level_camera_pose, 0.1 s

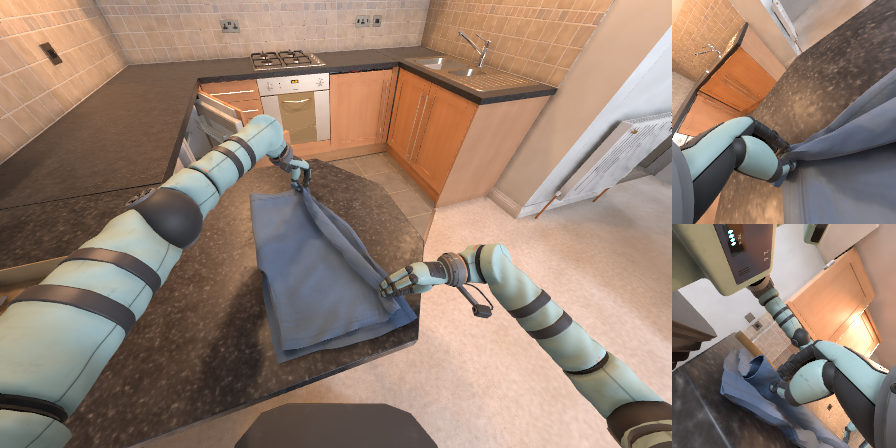R 104 417 208, -74 66 -9, -66 -75 -9, 0, tips 16 36 103, 18 48 105, 8 49 106. L -108 421 549, -9 99 -10, -66 -13 -74, 0, tips 13 -36 103, 17 -48 105, 5 -45 104. Base. Head 0 39. Camera 1363, 0 73 69, 100 0 0
R526604302426566491434425491000t500500500i500500500m500500500 L473605387491599490434487426000t500500500i500500500m500500500 B500500500 E500500

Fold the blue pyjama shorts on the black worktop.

R527605302422562490438422492000t503532480i498476487m497487493 L473606387491599490434486427000t505468480i499524487m500508496
